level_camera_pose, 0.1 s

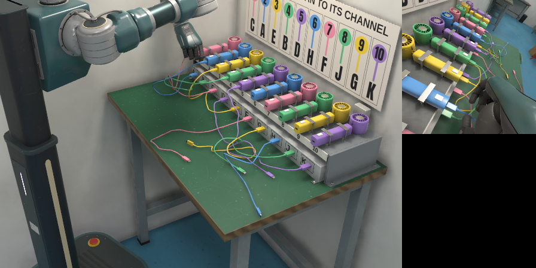R -15 751 1644, 12 97 21, 46 13 -88, 12, tips 18 28 107, 18 66 108, 6 43 74, -10 40 66, -22 39 59. Base. Camera 892, 0 55 83, 100 0 0
R496688661512597521546513412012t500500500i500500500m500500500r500500500l500500500 B500500500

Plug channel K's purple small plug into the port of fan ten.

R496687661512597521546513412012i500501500
